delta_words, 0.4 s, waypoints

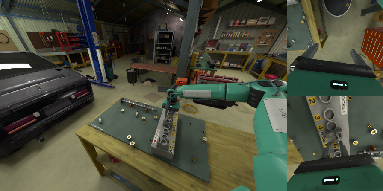R 190 506 531, 0 100 0, -93 0 37, 29. L -374 102 141, 0 100 -1, -64 0 -77, 110. Base. Head -16 32. Camera 675, 0 53 85, 100 0 0

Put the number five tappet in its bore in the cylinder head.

R right 1 down 11 near 1 tipaway 0 close 29 L right 0 B500499500
